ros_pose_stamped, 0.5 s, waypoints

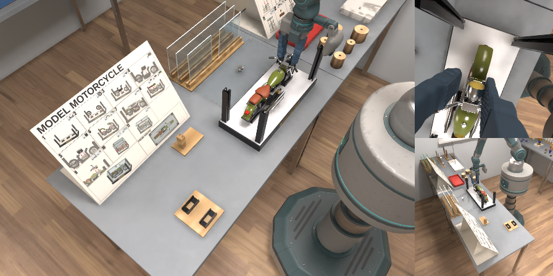R 441 -119 917, -1 1 -100, -100 -1 1, 33. Base. Camera 132 698 1706, 36 -42 -83, -78 -62 -2
pose: {position: {x: 0.4412, y: -0.1194, z: 0.9174}, orientation: {x: 0.712, y: -0.702, z: -0.008, w: 0.002}}
gripper: {position: 0.0328}
base: {forward: 0.0000, left: 0.0000, turn_left: 0.000}

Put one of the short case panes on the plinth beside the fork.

pose: {position: {x: 0.4398, y: -0.1201, z: 0.9514}, orientation: {x: 0.696, y: -0.718, z: -0.008, w: 0.001}}
base: {forward: 0.0000, left: 0.0002, turn_left: 0.000}
